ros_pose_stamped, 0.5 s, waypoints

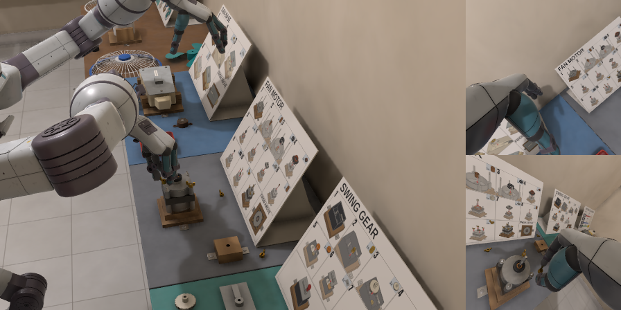R 611 -24 151, 5 -3 -100, 77 -64 6, 10, tips 22 36 153, 24 77 155, 9 55 84. L 709 398 321, 0 0 -100, -100 0 0, 119, tips 22 14 152, 30 -130 154, 6 -130 154. Camera 737 -1275 1004, 3 84 -54, 100 -5 -2
right_pose: {position: {x: 0.6106, y: -0.0236, z: 0.1510}, orientation: {x: 0.904, y: 0.426, z: 0.017, w: 0.023}}
right_gripper: {position: 0.0100}
right_thumb: {thumb_x: 0.0220, thumb_y: 0.0356, thumb_z: 0.1535}
right_index: {index_x: 0.0239, index_y: 0.0767, index_z: 0.1549}
right_middle: {middle_x: 0.0088, middle_y: 0.0552, middle_z: 0.0835}
left_pose: {position: {x: 0.7089, y: 0.3976, z: 0.3207}, orientation: {x: 0.707, y: -0.707, z: 0.000, w: 0.000}}
left_gripper: {position: 0.1190}
left_thumb: {thumb_x: 0.0215, thumb_y: 0.0137, thumb_z: 0.1519}
left_index: {index_x: 0.0299, index_y: -0.1296, index_z: 0.1536}
left_middle: {middle_x: 0.0058, middle_y: -0.1301, middle_z: 0.1545}

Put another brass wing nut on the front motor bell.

right_pose: {position: {x: 0.6076, y: -0.0215, z: 0.1518}, orientation: {x: 0.905, y: 0.425, z: 0.013, w: 0.021}}
right_gripper: {position: 0.0000}
right_thumb: {thumb_x: 0.0230, thumb_y: 0.0417, thumb_z: 0.1523}
right_index: {index_x: 0.0244, index_y: 0.0714, index_z: 0.1543}
left_pose: {position: {x: 0.7093, y: 0.3975, z: 0.3208}, orientation: {x: 0.707, y: -0.707, z: 0.000, w: 0.000}}
